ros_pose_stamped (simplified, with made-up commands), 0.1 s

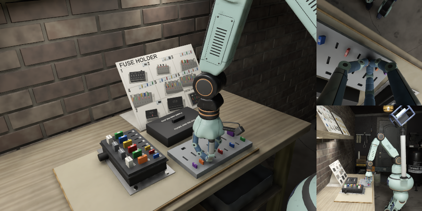R 330 124 45, 0 0 -100, -9 100 0, 0, tips 0 -10 145, 5 5 145, -5 5 144. Base. Camera -175 546 555, 80 -41 -44, -48 -87 -6
pose: {position: {x: 0.3299, y: 0.1239, z: 0.0448}, orientation: {x: -0.047, y: 0.999, z: 0.000, w: 0.001}}
gripper: {position: 0.0000}
thumb: {thumb_x: 0.0000, thumb_y: -0.0103, thumb_z: 0.1449}
index: {index_x: 0.0048, index_y: 0.0047, index_z: 0.1445}
middle: {middle_x: -0.0052, middle_y: 0.0048, middle_z: 0.1441}
base: {forward: 0.0000, left: 0.0000, turn_left: 0.000}

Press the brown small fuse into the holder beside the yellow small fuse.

pose: {position: {x: 0.3299, y: 0.1239, z: 0.0458}, orientation: {x: -0.047, y: 0.999, z: 0.000, w: 0.001}}
gripper: {position: 0.0315}
thumb: {thumb_x: 0.0000, thumb_y: 0.0160, thumb_z: 0.1263}
index: {index_x: -0.0250, index_y: -0.0145, index_z: 0.1151}
middle: {middle_x: 0.0237, middle_y: -0.0133, middle_z: 0.1153}
base: {forward: 0.0000, left: -0.0001, turn_left: 0.000}
